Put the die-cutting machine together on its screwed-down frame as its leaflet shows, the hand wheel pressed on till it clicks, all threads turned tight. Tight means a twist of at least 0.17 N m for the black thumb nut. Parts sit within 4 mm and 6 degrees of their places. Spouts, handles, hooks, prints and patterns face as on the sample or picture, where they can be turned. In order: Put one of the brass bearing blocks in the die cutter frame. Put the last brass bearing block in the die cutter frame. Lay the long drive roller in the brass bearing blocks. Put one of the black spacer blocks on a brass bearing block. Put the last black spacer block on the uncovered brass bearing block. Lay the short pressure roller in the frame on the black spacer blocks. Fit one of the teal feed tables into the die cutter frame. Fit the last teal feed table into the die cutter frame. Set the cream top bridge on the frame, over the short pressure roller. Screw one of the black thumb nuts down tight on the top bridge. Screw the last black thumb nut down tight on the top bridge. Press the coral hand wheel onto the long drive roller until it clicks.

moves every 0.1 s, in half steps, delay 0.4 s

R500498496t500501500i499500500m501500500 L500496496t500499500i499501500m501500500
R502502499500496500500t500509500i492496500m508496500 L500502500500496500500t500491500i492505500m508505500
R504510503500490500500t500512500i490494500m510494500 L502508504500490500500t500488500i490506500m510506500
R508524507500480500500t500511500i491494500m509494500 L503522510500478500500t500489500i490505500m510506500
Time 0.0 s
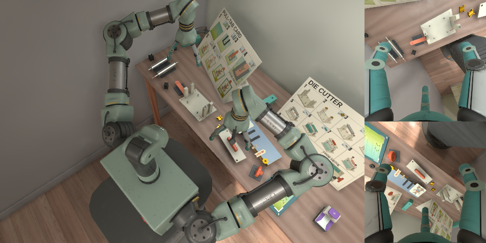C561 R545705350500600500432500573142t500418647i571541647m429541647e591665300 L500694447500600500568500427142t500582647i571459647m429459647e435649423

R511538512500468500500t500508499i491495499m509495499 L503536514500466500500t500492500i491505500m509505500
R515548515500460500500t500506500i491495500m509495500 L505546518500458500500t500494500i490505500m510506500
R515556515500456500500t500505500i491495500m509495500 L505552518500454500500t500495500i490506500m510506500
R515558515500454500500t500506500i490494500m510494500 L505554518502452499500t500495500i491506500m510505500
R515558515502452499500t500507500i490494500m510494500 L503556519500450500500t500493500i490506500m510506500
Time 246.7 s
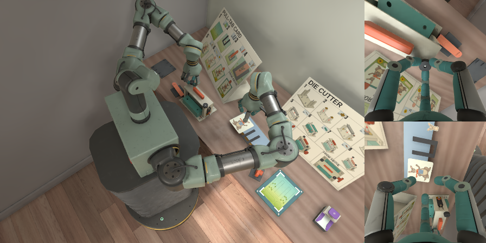C561 R572735390500600499401500485044t500470646i526515647m474515647e578681320 L508746449501600500401501489021t500518645i516492645m484491645e453666487

L499498499t500499500i499500500m501500500
L499492499t500502500i501499500m499499500
L499486499500492500500t500503500i502499500m498499500
L500486497500454500500t500503500i502499500m498498500e501492499
L500488497500408500500m498499500
L499494496500374500500
L497496497500358500500t500501500i502498500m498499500
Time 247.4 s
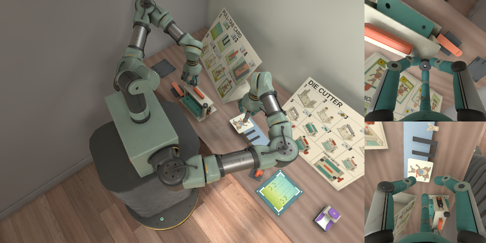C561 R572735390500600499401500485044t500470646i526515647m474515647e578681320 L508746449501600500401501490023t500519645i518491646m483491646e453666487

L497498497500354500500t500503501m498498501
L499498499500352500500i503497501m498498501
L500498497500352500500t500503501
L500496497500352500500e500518506
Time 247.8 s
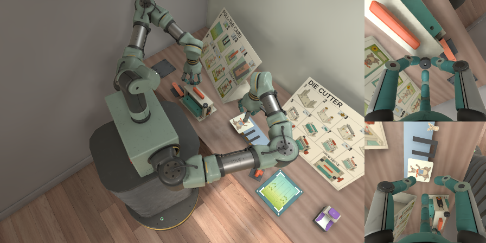C561 R572735390500600499401500485044t500470646i526515647m474515647e578681320 L509744449500600500412500452028t500522645i519490646m480489646e453665487

L499496496499354499500m499499500
L499496499500354500500
L497498497500352500500m499500500
L499498499500352500500e503516503
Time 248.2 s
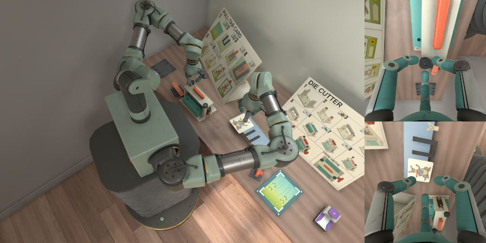C561 R572735390500600499401500485044t500470646i526515647m474515647e578681320 L508745449500600500476500403034t500525646i522488646m479487646e452669488

L500498497500352500500
L500498497500354500500
L499496496500352500500
L497498497500352500500
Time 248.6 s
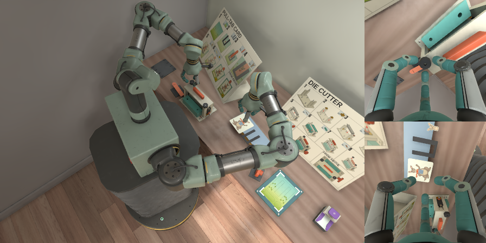C561 R572735390500600499401500485044t500470646i526515647m474515647e578681320 L508744449500600500556500417036t500526646i522487647m478487646e452673489

L497498497500352500500
L500498497500354500500
L500498497500354500500e504516501
L500496497500354500500
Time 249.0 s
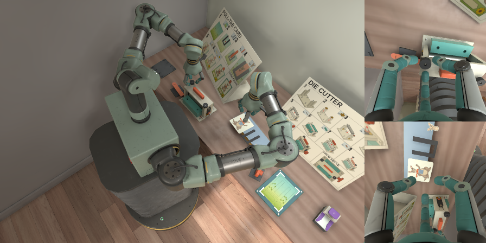C561 R572735390500600499401500485044t500470646i526515647m474515647e578681320 L508744449500600500599500486036t500526646i522487647m477487646e452676489

L500496497500352500500
L499498496500352500500m497500501
L500498497500352500500
L499498499500352500500
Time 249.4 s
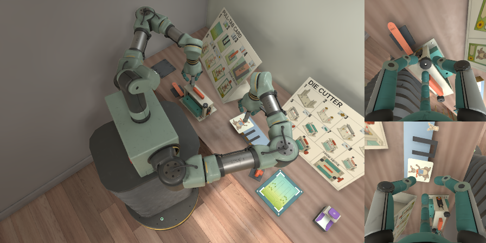C561 R572735390500600499401500485044t500470646i526515647m474515647e578681320 L508745449500600500577500564035t500526646i522487647m478487646e451680490

L499498499500352500500
L500498497500358500500e506516500
L499496496500392500500
L499496496500430500500
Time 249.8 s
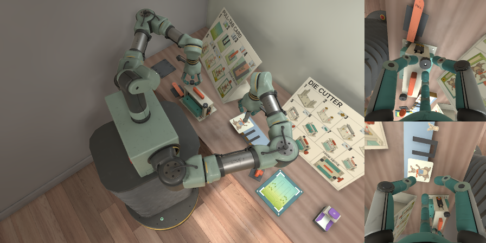C561 R573735390500600499401500485044t500470646i526515647m474515647e578681320 L508744449500600500493500600036t500526646i522487647m477487647e451684490

hold
hold
hold
hold
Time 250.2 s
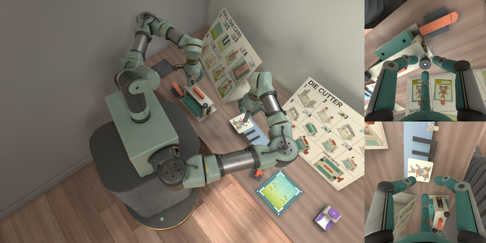C561 R572735390500600499401500485044t500470646i526515647m474515647e578681320 L508745449500600500431500573036t500526646i522487647m477487647e452686490

L500504497500500500500t500497500i496502500m504502500
L500508497t500489500i490506500m511506500
L500510497t500489500i490506500
L500508497t500498499i496502498m504502498
Lt500495497i491504495m508505495
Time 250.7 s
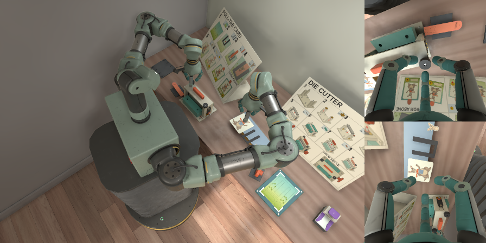C561 R572735390500600499401500485044t500470646i526515647m474515647e578681320 L508744449500600500422500562036t500526646i522487647m477487647e451686490

L499506499500508500500t500489494i485508491m515509491
L499504499500546500500t500487494i483509491m517510491
L499502499500590500500
L499502499501626501500
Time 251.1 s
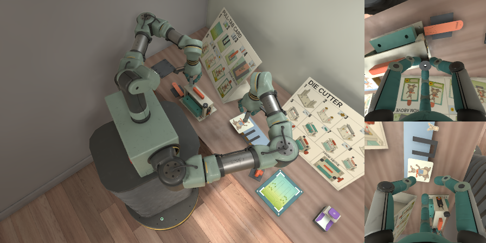C561 R572735390500600499401500485044t500470646i526515647m474515647e578681320 L509746449501600500422500562023t500520647i517491647m483490647e452687490

L499502499501642501500
L500502497501648499500m517509491
L500502497500650500500
L500502497500650500500e506476497
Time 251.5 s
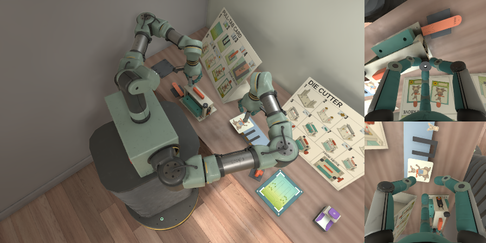C561 R572735390500600499401500485044t500470646i526515647m474515647e578681320 L508746449501600500436500576021t500518645i516492646m484491646e451687490

L500502497500650500500i486510492m518507491
L500502497500650500500
L500502494501650499500i490514492m520503491
L500502494501652499500i491517492m522498491
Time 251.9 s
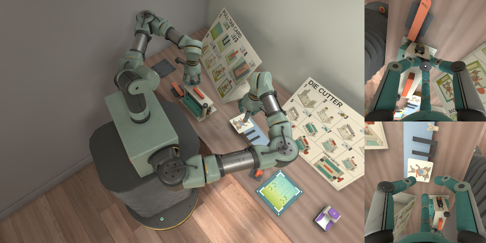C561 R572735390500600499401500485044t500470646i526515647m474515647e578681320 L508746449501600500510500599020t500518645i515491645m483492646e451684490

L499502493503652500500i494521492m523492492e509478497
L499500493503650500500i496522493m524492492
L497500494501640501500t499489495i496524492m524491491
L497500494501602501500
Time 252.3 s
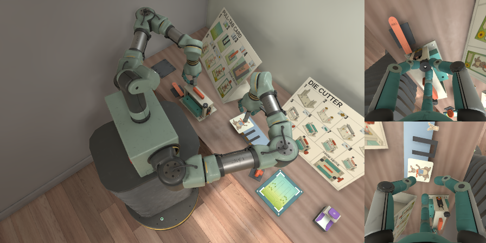C561 R572735390500600499401500485044t500470646i526515647m474515647e578681320 L509746449500600499580500560020t500517645i510485645m481501645e451680490

hold
L494500494500526500500
L494500494
Lt499489495m525490492
